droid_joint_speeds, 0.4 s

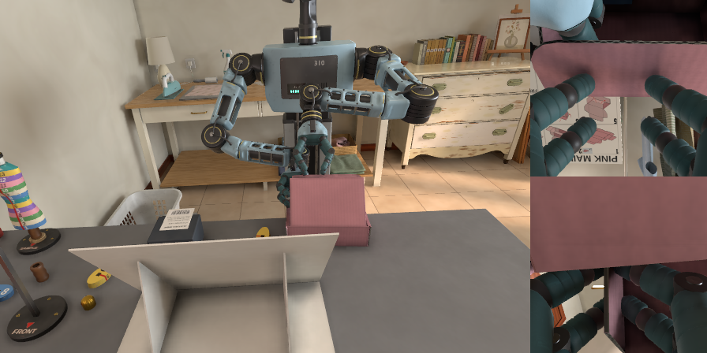R joints 37 26 -85 105 -46 -85 13, 518 -59 867, 99 -10 -9, 11 99 13, 0, tips 19 -11 129, 19 2 128, -19 7 128, -19 -5 130. L joints 72 20 -85 118 28 -100 0, 482 3 944, 72 2 -69, -2 100 0, 34, tips 18 26 131, 19 -24 131, -19 -25 131, -19 25 131. Torso joints 658. Base. Camera 1250 -34 1332, -88 -11 -47, -9 99 -6

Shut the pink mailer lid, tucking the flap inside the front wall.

[-0.88, -0.24, 0.92, 0.01, -0.58, 0.61, -0.48, 1.00, 0.000, 0.000, 0.000, 0.000, 0.000, 0.000, 0.000, 0.000, 0.003, 0.000, 0.000, 0.000, 0.00, 0.00, 0.00, 0.00, 0.00, 0.00, 0.00, 0.66, 0.000, 0.000, 0.000, 0.000, -0.002, 0.000, 0.000, 0.000, 0.000, 0.000, 0.000, 0.000, -0.001, 0.000, 0.000, 0.000]
